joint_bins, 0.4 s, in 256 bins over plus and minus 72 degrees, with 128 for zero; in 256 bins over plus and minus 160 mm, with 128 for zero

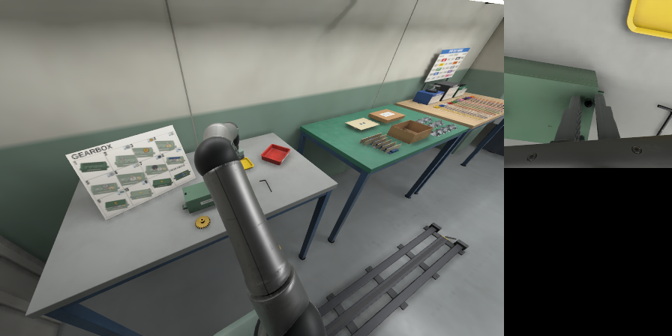R joints -12 45 -36 76 27 68 139, 648 -102 94, 0 0 -100, 25 -97 0, 16. Torso joints 486. Base. Camera 10 112 650, 70 -35 -62, -45 -90 0

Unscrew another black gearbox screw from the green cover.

127 129 125 128 130 128 141 36 128 128 128 128
